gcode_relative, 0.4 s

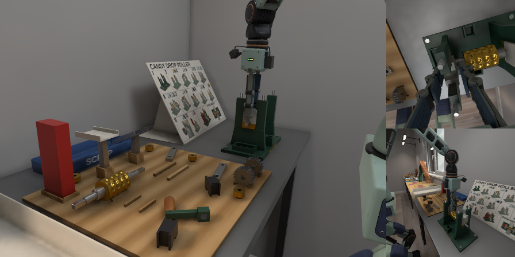R 401 -274 138, 0 1 -100, -1 -100 -1, 32. Base. Camera 150 548 312, 47 -84 -28, -87 -49 3

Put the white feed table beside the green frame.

G91 G1 X0.0 Y-0.1 Z10.9
